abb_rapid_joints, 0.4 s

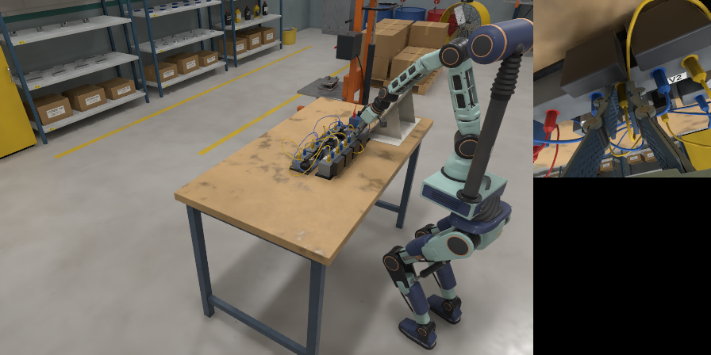R joints -30 15 -27 124 33 14 -32, 548 55 100, 51 6 -86, -13 99 0, 13. Torso joints 278. Base. Camera -559 1472 944, 67 -51 -53, -62 -79 -2
MoveAbsJ [-30.2,14.9,-27.3,124.1,33.0,13.9,-32.1], vmax, fine, tool0;
g_MoveTo 12.8;
Set_torso [278.3];
Set_base [0.0,0.0,0.0];

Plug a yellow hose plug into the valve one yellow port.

g_MoveTo 26.0;
Set_base [-0.1,0.1,0.0];
